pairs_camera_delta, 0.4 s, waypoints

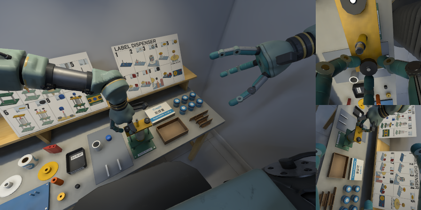R 202 -84 387, -79 32 52, -16 -93 32, 142, tips 0 -82 147, 71 41 147, -71 41 147. L -135 102 558, 0 68 73, 74 49 -46, 32, tips 0 25 146, 20 -12 146, -21 -11 145. Base. Camera 1499, 0 -68 -73

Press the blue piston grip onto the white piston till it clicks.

R: position x=+0 y=+0 z=+0 rotation rx=-0.1 ry=+0.0 rz=+0.0 | L: position x=+0 y=+0 z=+0 grip=+7 thumb thumb_x=+0 thumb_y=+2 thumb_z=+1 index index_x=+4 index_y=-2 index_z=+1 middle middle_x=-2 middle_y=-3 middle_z=+1 | base forward=+0 left=+0 turn_left=+0.0
